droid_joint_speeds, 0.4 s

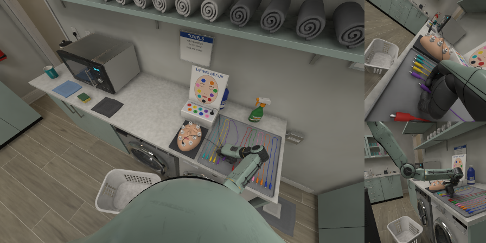R joints 41 19 67 39 -91 -99, 525 -218 1, 4 2 -100, 54 84 4, 7, tips 23 38 128, 24 75 130, 7 52 89, -13 48 80. Torso joints 839. Base. Camera 104 8 911, 60 7 -80, 11 -99 0

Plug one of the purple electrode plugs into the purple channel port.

[0.00, 0.00, -0.02, 0.00, 0.02, -0.01, 0.96, 0.002, 0.007, 0.001, 0.000, -0.008, 0.003, 0.000, 0.000, 0.000, 0.000, 0.000, 0.000, 0.000, 0.000, 0.000, 0.000]
